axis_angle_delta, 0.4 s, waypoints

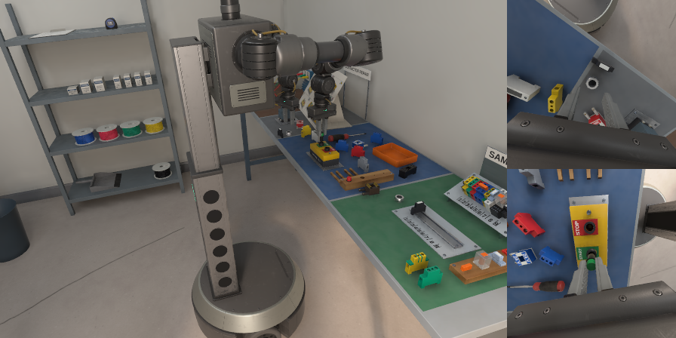R 397 28 116, 0 0 -100, -99 -17 0, 15. L 356 319 76, 0 0 -100, -34 94 0, 41. Base. Camera -192 -1201 698, 19 86 -48, 96 -26 -8

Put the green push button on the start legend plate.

right position: 0.0 0.0 -0.9; rotation: 0.76 -0.64 0.12 0.1; gripper: 0.0
left position: 0.0 0.0 0.0
base: 0.0 0.0 0.0
